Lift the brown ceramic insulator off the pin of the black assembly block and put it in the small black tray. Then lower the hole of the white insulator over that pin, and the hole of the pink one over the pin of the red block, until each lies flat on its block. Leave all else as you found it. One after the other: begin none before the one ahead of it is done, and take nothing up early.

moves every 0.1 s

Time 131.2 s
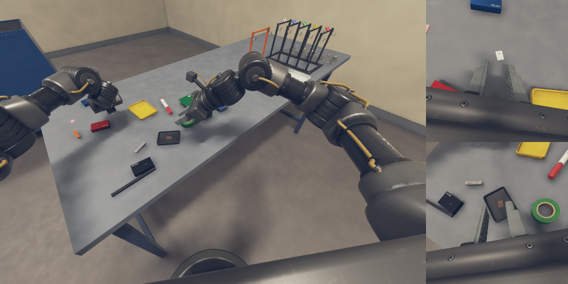C548 R468595362424563514519500598028e578566339 L377614404449566555573501568028e385561309

L497503505
hold
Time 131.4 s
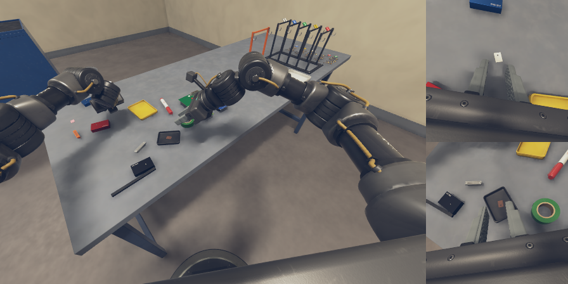C548 R468595362424563514519500598028e578566339 L377615406448566554572500569028e387561311

hold
hold
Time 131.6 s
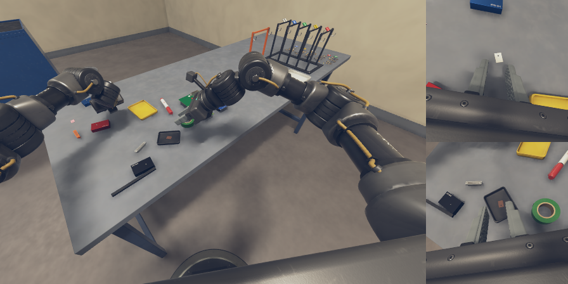C548 R468595362424563514519500598028e578566339 L377615406448566554572500569028e387561310

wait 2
L500500501
hold
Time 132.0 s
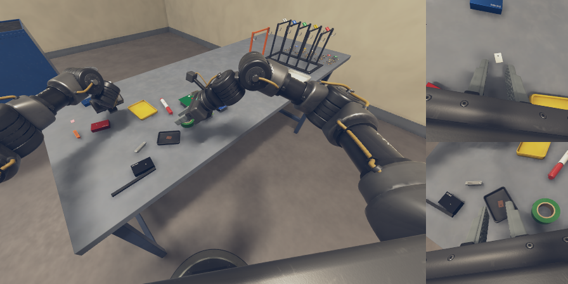C548 R468595362424563514519500598028e578567339 L376615406448566554572500569028e387561310

hold
hold
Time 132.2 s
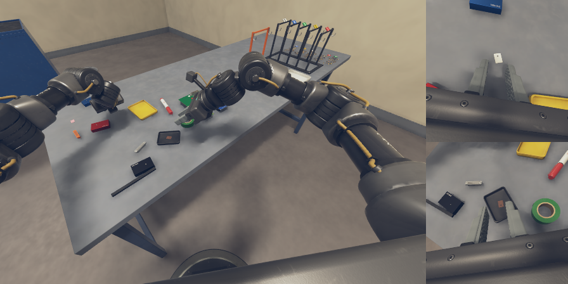C548 R468595362424563514519500598028e578567339 L376615406448566554572500569028e387561311

L496503505
L492507511
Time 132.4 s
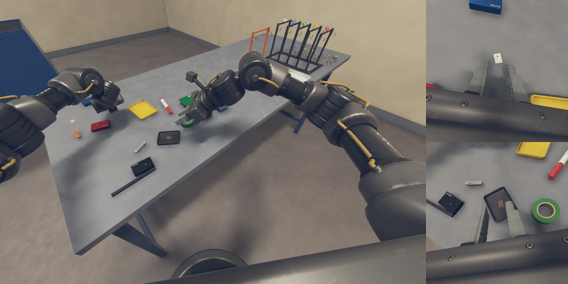C548 R468595362424563514519500598028e578567339 L376615407448566554572500569028e388561311

L489511515500501500500
L489512515
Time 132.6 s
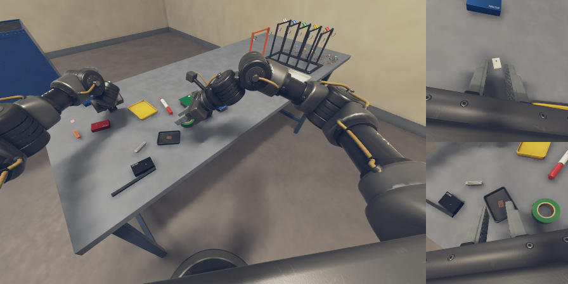C548 R468595362424563514519500598028e578566339 L374618410448566554572500569028e390562312

L491511511
L495509507501501500500
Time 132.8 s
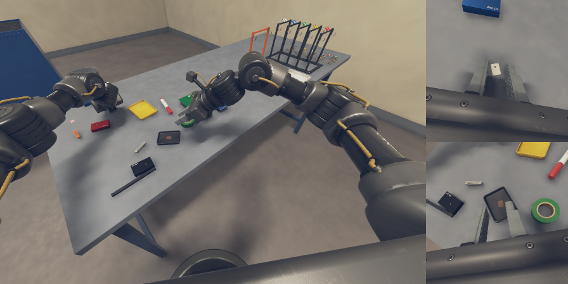C548 R468595362424564514519500598028e578566339 L372620412448566555573500569028e393563313

L497505503
hold
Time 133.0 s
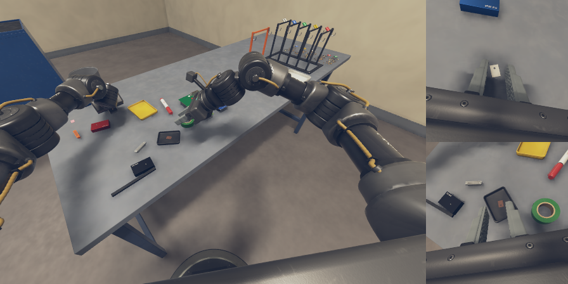C548 R468595362424563514519500598028e578567339 L371621413449566555573500568028e393564313

hold
hold
L499501500500500500484
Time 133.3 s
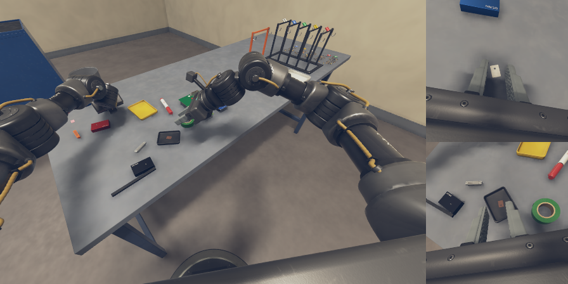C548 R468595362424563514519500598028e578567339 L371621413449565555573500568028e393564313

hold
hold
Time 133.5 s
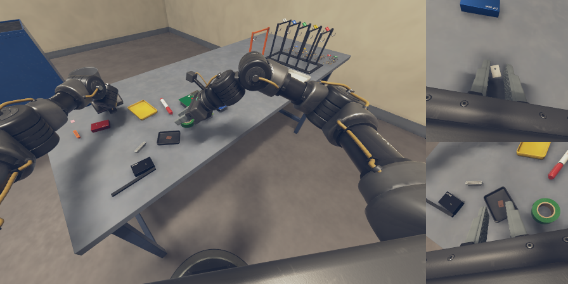C548 R468595362424563514519500598028e578567340 L371621413449565555573500568016e393564313

L500501501
hold
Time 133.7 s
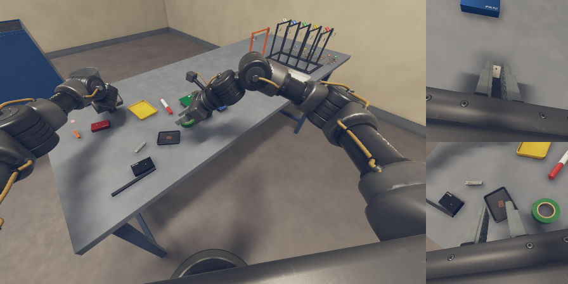C548 R468595362424563514519500598028e578567340 L371621413449565555573500568014e393564313

hold
L502492499500501500500
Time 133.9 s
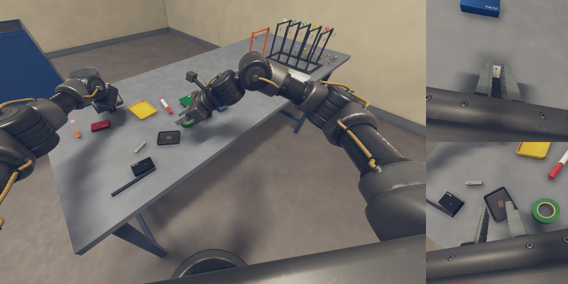C548 R468595362424563514519500598028e578567339 L371621413449565555573500568014e393564313

L504481496500503500500
L509470489500509500500
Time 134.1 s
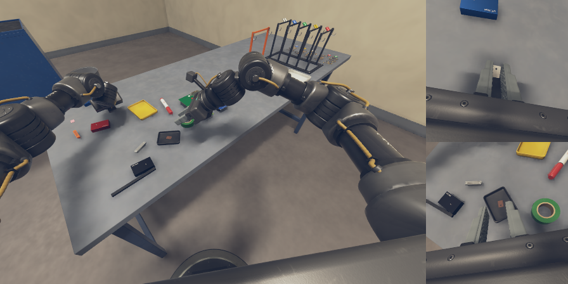C548 R468595362424563514519501598028e578567339 L372618412449565556574500567014e391562312

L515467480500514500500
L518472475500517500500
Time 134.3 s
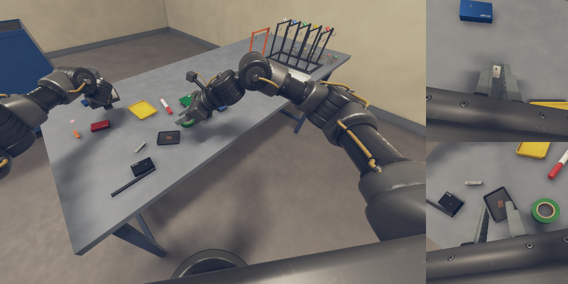C548 R468595362424563514519501598028e578567339 L374611409455565561580500559014e382559308

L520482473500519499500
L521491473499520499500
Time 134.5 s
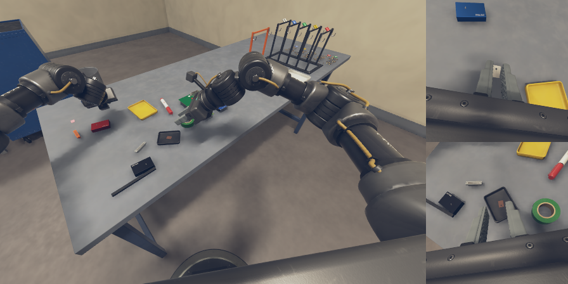C548 R468595362424563514519500598028e578567340 L379607404463565567588500548014e374557302

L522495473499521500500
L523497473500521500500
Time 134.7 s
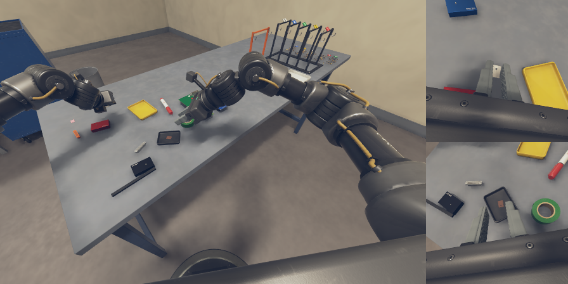C548 R468595362424563514519500598028e578567339 L383605398473565571594500535014e367557296

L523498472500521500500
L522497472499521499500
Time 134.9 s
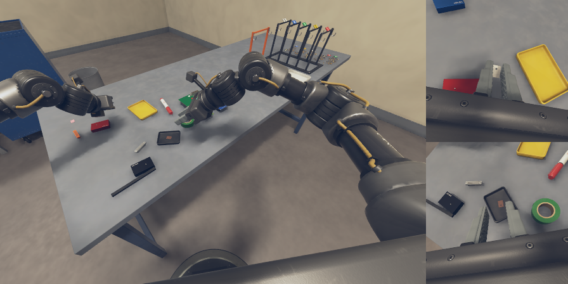C548 R468595362424563514519500598028e578567339 L388605392484565574598501521014e362557290

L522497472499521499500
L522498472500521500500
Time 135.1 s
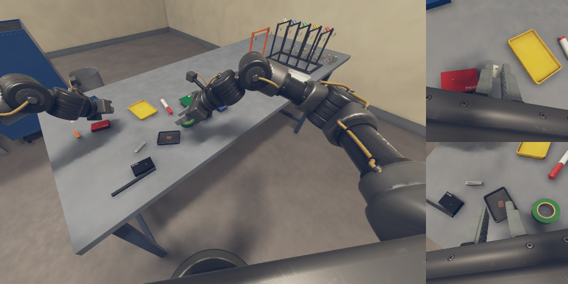C548 R468595362424563514519500598028e578567339 L392604386495566575600500507014e357557284

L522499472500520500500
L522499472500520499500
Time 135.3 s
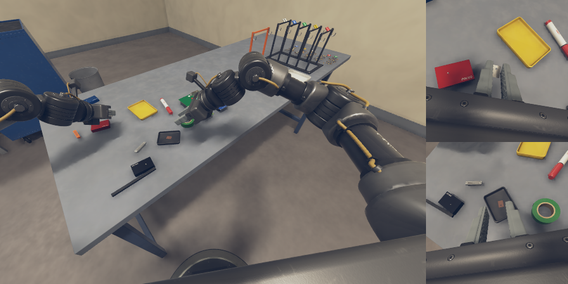C548 R468595362424563514519500598028e578567339 L396604381505565575600501493014e354558279

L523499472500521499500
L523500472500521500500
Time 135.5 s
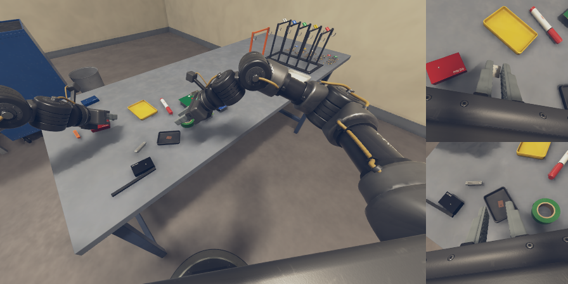C548 R468595362424563514519500598028e578567339 L400604376513565574598500482014e351558274

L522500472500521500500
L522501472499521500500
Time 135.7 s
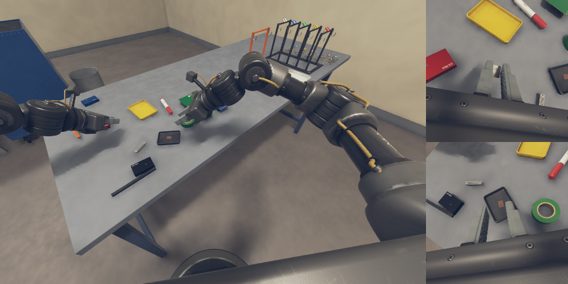C548 R468595362424563514519500598028e578567339 L406604369526565571594501465014e349558271

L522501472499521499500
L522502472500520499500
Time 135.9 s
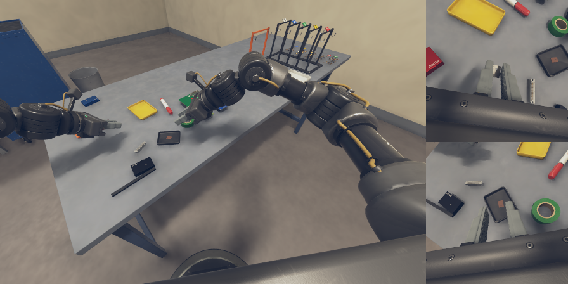C548 R468595362424563514519500598028e578567339 L410604363537566566587500451014e348558268

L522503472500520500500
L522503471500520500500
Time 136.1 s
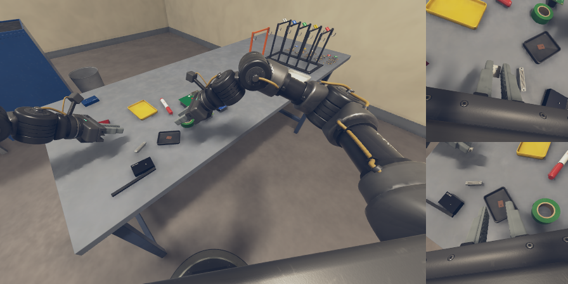C548 R468595362424563514519500598028e578567339 L415605357545566560580501439014e347559265

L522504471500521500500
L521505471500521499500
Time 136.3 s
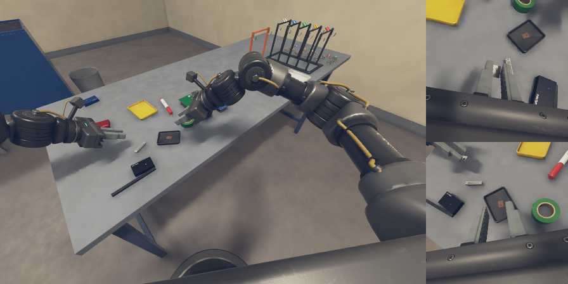C548 R468595362424563514519500598028e578567339 L419605351554566553570501428014e346559264

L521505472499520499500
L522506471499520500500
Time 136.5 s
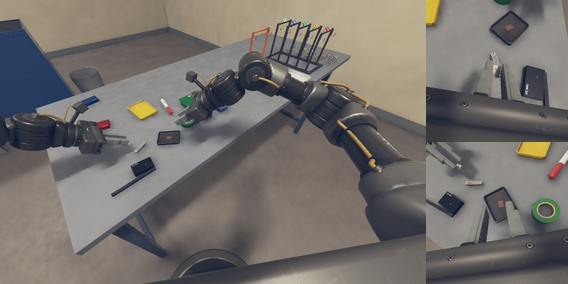C548 R468595362424563514519500598028e578567339 L423606345561565545559500419014e346560263

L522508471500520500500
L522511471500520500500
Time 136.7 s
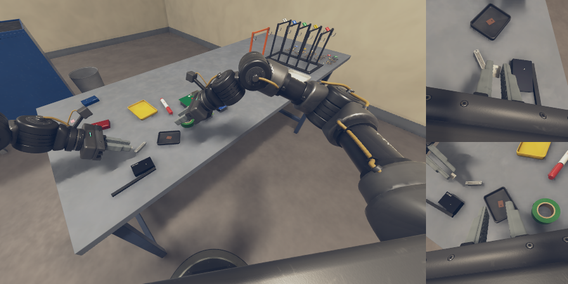C548 R468595362424563514519500598028e578567339 L428608339567566535547501412014e346560263

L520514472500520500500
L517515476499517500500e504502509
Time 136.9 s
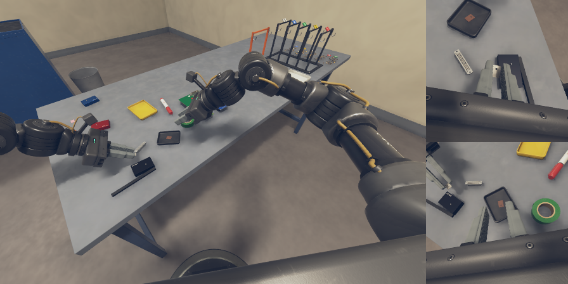C548 R468595362424563514519500598028e578567339 L432611334571566526533501406014e347561265

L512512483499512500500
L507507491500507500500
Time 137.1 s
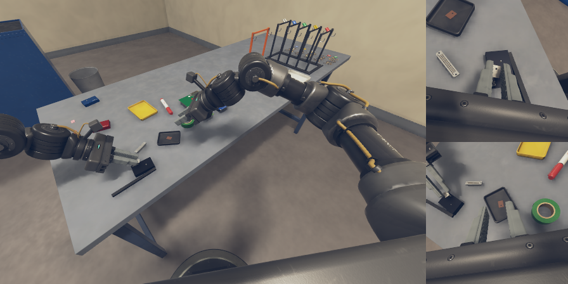C548 R468596362424563514519500598028e578567339 L435614330573566519525500403014e347562266

hold
hold
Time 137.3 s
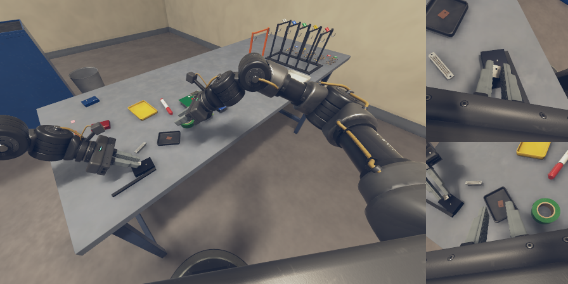C548 R468596362424563514519500598028e578567339 L436615329573566517522500403014e347563266

L500499500
hold
hold
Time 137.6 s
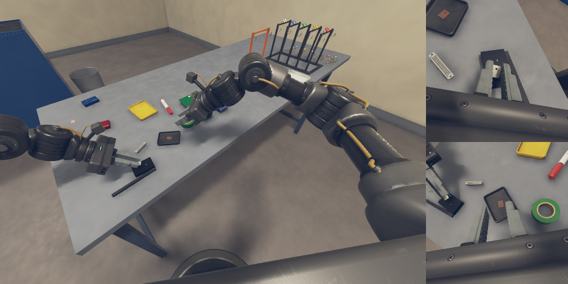C548 R468596362424563514519500598028e578567339 L436615329573566517522500403014e347562266

L506502501
L512504502
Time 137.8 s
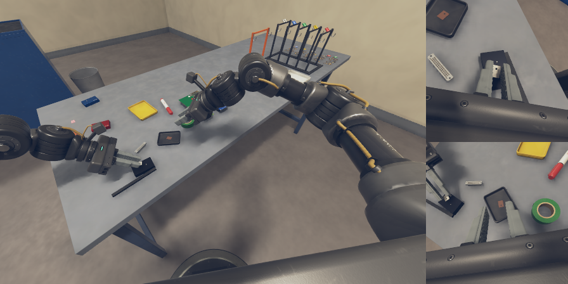C548 R468596362424563514519500598028e578567339 L437615329573566517522500403014e348563267

L513505503
L510504502
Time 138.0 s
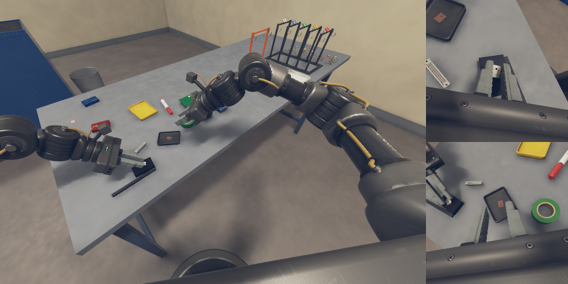C548 R468596362424563514519500598028e578567339 L439616330573566517522500402014e349564269

L506502501
hold
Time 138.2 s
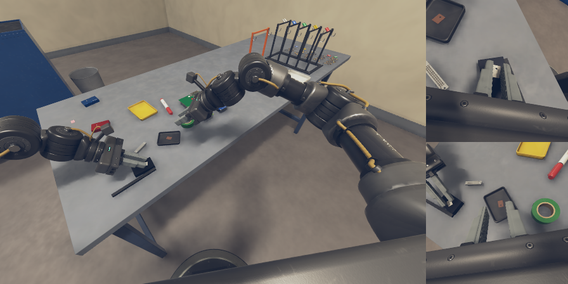C548 R468596362424563514519500598028e578567339 L441617330573566517522500403014e349564270

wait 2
L500500500
hold
L499501500
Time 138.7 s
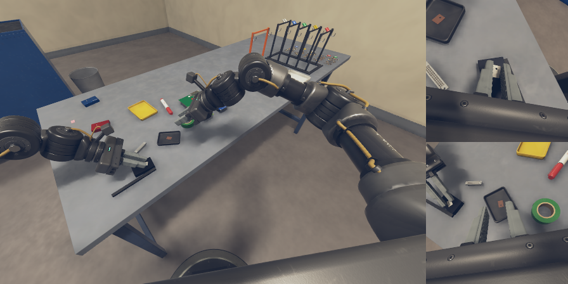C548 R468596362424563514519500598028e578567339 L441617330573566517522500403014e349564270

L500502500
L500503500
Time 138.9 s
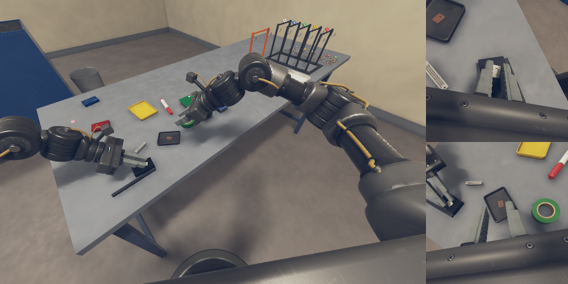C548 R468596362424563514519500598028e578567339 L440617330573566517522500403014e349564270

hold
L500502500
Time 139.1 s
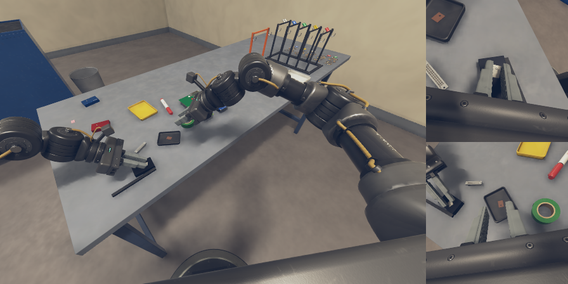C548 R468596362424563514519500598028e578567339 L440618330573566517522500403014e349565270

hold
hold
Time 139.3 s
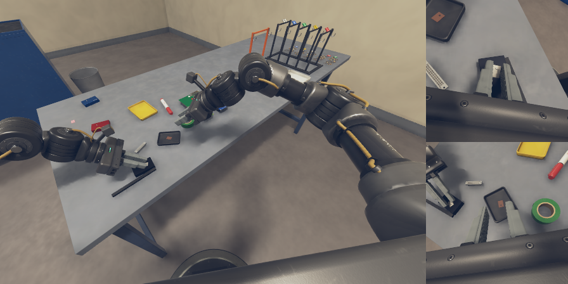C548 R468596362424563514519500598028e578567339 L440618330573566517522500403014e349565270

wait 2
L500500500500500500514
hold
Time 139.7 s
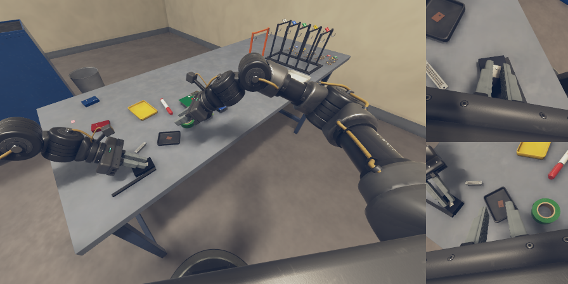C548 R468596362424563514519500598028e578567339 L440618330573566517522500403014e349565270

hold
hold
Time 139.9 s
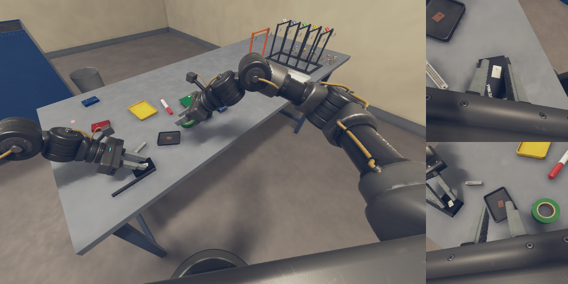C548 R468596362424563514519500598028e578567339 L440618330573566517522500403028e349565270

hold
hold
L499490501500499500500
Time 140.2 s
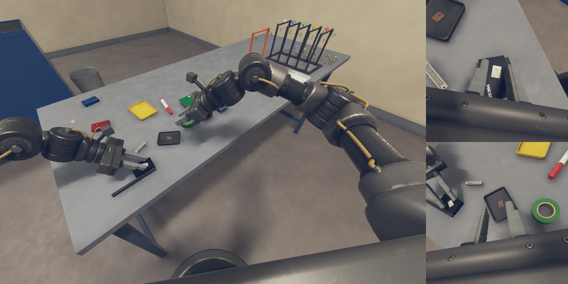C548 R468596362424563514519500598028e578567339 L440618330573566517522500403028e349565270

L495481503500497500500
L484475509500492500500
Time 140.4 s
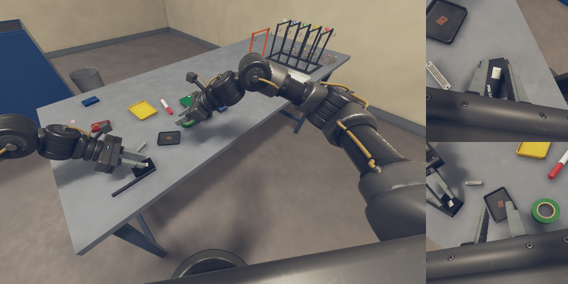C548 R468596362424563514519500598028e578567339 L440614331573566518524500403028e349563269

L472477515500487500500
L464482520500483499500
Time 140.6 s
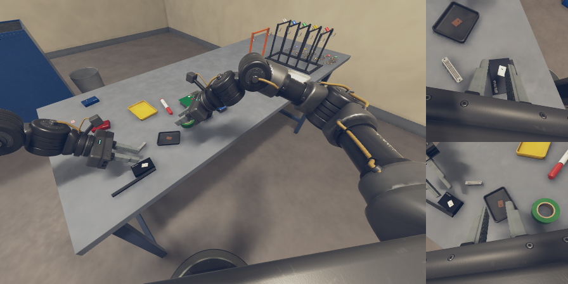C548 R468596362424563514519500598028e578567339 L434609334571566525533500405028e347561266

L462490521500481499500
L462494521500481499500
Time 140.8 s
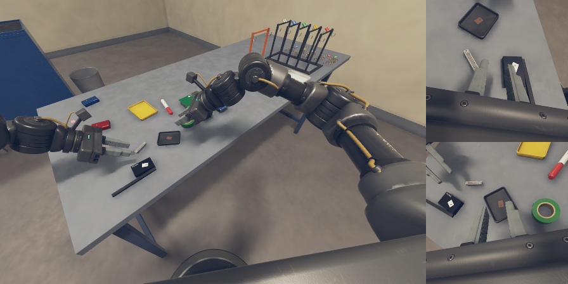C548 R468596362424563514519500598028e578567339 L426607338568565534545500411028e345560261

L462495521501481500500
L462496521501481500500
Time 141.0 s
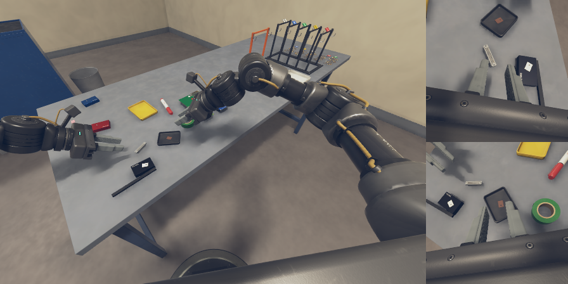C548 R468596362424563514519500598028e578567339 L420606341564565541554499416028e344559258

L462497521501481500500
L461497522501481500500
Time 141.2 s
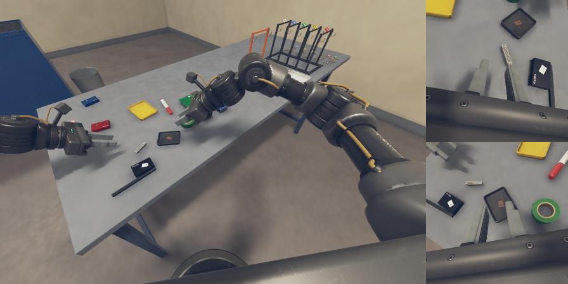C548 R468596362424563514519500598028e578567339 L410605347557564552567500426028e343559255

L462497521500481500500
L462498521500481500500
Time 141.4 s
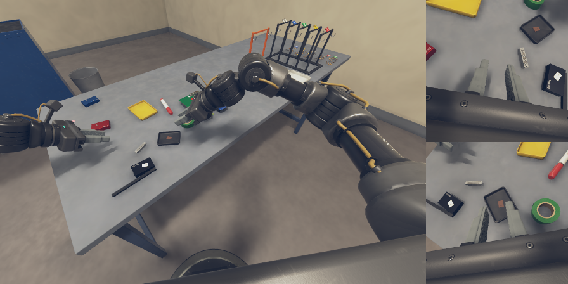C548 R468596362424563514519500598028e578567339 L404605350551564557574500433028e343559253

L462499521501481500500e498497494
L461499521501481500500
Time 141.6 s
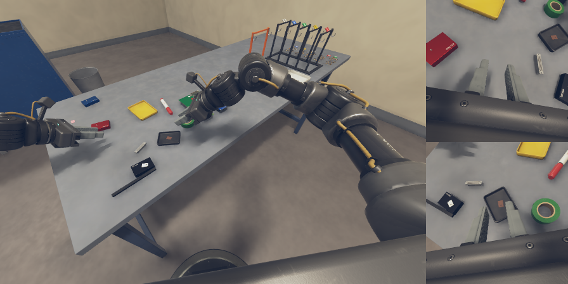C548 R468595362424563514519500598028e578567339 L395604355541564565584500446028e342558253

L461499520501480500500
L462501520501481500500
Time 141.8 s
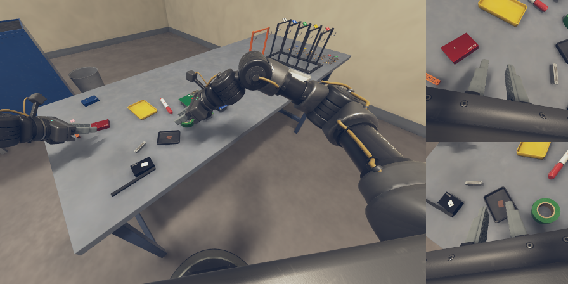C548 R468595362424563514519500598028e578566339 L386603360532563570591500459028e342557252

L462503520501481500500
L462503521501481500500
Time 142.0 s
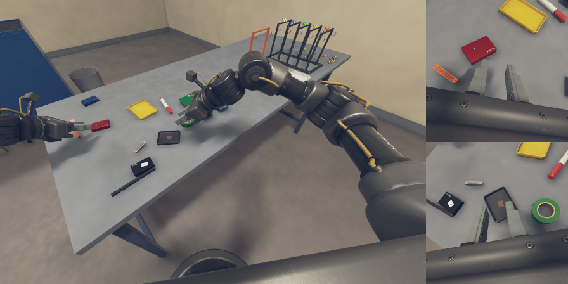C548 R468595362424563514519500598028e578566339 L378604364522563574596500471028e343558253

R500500500 L462503521501481500500
L461504520501481500500
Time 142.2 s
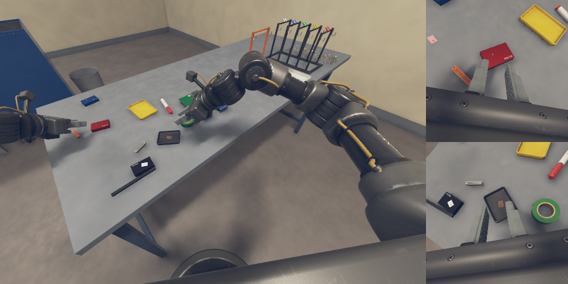C548 R468595362424563514519500598028e578566339 L370604368512562577599500484028e343559255

L461505520500480500500
L461507520500480501500
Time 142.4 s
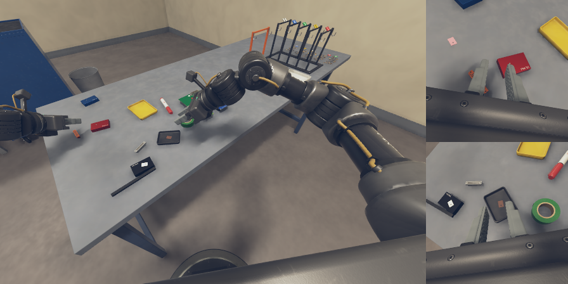C548 R468595362424563514519500598028e578566339 L362605372501562578600499499028e344559258

L463510520501481501500
L463515520501481501500
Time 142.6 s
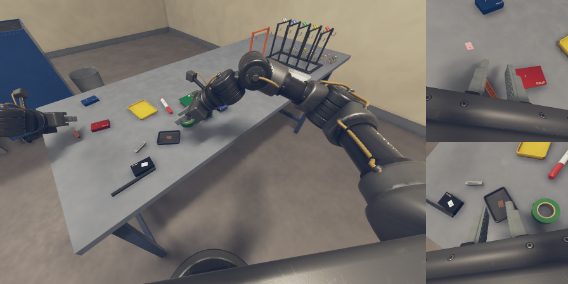C548 R468595362424563514519500598028e578566339 L354607377491562578599500512028e345561262

L465517518501482500500e510505522
L472517514500486500500
